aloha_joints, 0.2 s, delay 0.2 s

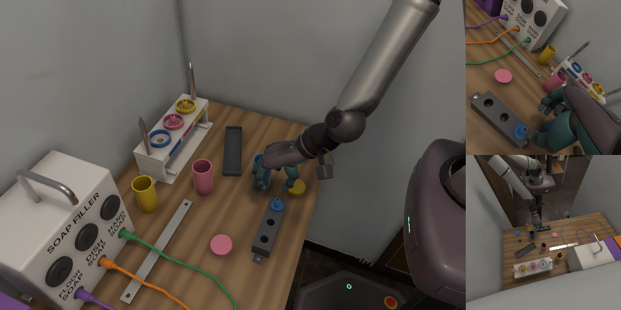R joints 59 60 40 134 8 -32 -63, 404 -41 114, 0 0 -100, 98 19 0, 37, tips 15 21 124, 24 72 125, 6 73 125, -10 40 66, -21 39 59. Torso joints 820. Base. Camera 309 440 735, 27 -63 -73, -92 -39 0
[1.036, 1.055, 0.703, 2.347, 0.147, -0.564, -1.101, 0.38, 0.015, 0.021, 0.124, 0.024, 0.072, 0.125, 0.006, 0.073, 0.125, -0.010, 0.040, 0.066, -0.021, 0.039, 0.059, 0.820, 0.000, 0.000, 0.000]

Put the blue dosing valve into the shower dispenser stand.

[1.048, 1.139, 0.669, 2.368, 0.087, -0.643, -1.114, 0.38, 0.015, 0.021, 0.124, 0.024, 0.072, 0.125, 0.006, 0.073, 0.126, -0.010, 0.040, 0.066, -0.020, 0.039, 0.059, 0.819, 0.000, 0.000, 0.000]
